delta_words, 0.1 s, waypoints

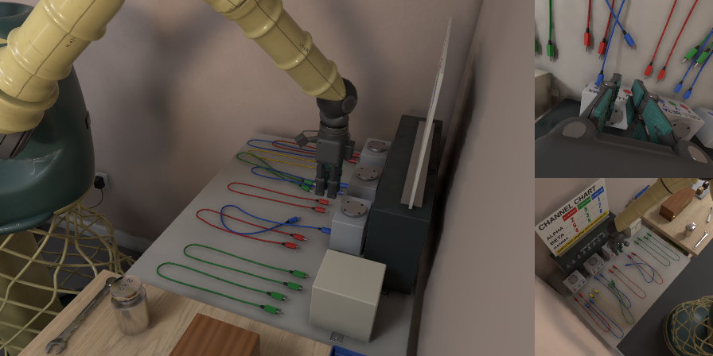R 147 581 841, 0 100 0, 38 0 93, 20. Base. Camera 709, 0 55 83, 100 0 0

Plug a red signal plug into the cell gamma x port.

R right 21 down 5 away 60 tipaway 0 B499500500
